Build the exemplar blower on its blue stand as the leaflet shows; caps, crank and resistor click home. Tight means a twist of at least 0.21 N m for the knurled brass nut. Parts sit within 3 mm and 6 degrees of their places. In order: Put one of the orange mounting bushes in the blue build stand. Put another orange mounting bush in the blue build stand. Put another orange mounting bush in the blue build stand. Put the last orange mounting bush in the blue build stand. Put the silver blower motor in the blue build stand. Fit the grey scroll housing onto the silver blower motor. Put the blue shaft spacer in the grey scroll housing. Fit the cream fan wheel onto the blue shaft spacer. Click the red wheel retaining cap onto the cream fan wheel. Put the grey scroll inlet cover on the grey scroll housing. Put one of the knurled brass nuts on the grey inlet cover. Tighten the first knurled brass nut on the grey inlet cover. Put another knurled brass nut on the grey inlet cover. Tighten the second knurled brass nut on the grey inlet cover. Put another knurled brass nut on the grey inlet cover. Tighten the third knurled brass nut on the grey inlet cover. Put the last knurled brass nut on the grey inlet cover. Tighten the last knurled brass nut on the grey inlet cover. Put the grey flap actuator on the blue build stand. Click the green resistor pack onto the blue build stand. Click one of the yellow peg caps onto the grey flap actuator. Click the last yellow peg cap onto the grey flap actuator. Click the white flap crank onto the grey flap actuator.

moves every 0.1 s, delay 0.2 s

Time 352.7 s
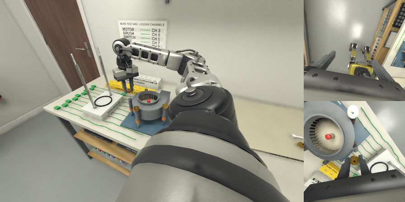C538 R469579373500600500419500441026e538536353 L425514217500600500540500592110e434479148 E434538

hold
hold
hold
hold
hold
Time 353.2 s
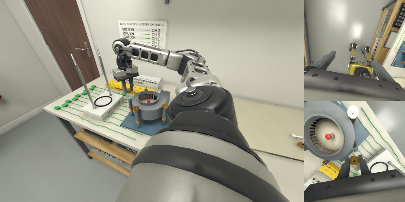C538 R469579373500600500419500441026e538536353 L425514217500600500540500592110e434479148 E434538

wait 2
R501502495
R502504490
R502505488
R502505489
R501505494
